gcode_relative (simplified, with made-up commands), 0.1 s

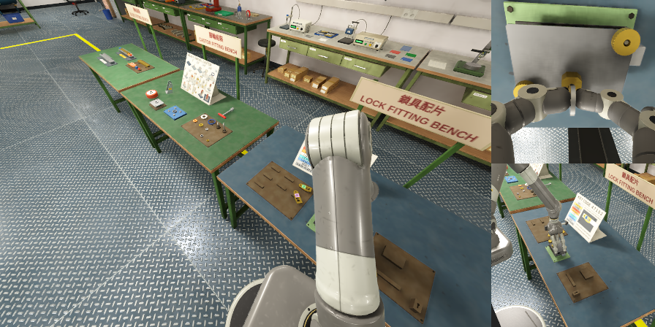R 483 9 89, -5 -4 -100, -22 -97 5, 1, tips 0 -14 157, 30 102 174, 0 10 160, -30 95 176. Base. Camera 6 196 903, 55 33 -77, 51 -86 0

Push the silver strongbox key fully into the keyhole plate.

G91 G1 X0.1 Y0.1 Z0.7 A0.0 B0.0 C0.0 S7.2
M100 (thumb) 0.0 -2.0 -0.1
M100 (middle) 0.0 1.7 0.0
